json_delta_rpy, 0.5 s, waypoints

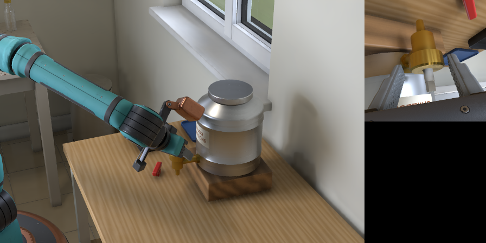R 680 -131 965, 35 61 -71, -87 49 -1, 60. Camera 767 -1520 1843, -5 87 -49, 100 5 -1

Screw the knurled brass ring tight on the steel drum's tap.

{"arm": {"position": {"x": -0.9, "y": -0.4, "z": -0.5}, "rotation": {"roll": 0.5, "pitch": 0.2, "yaw": 5.6}}}
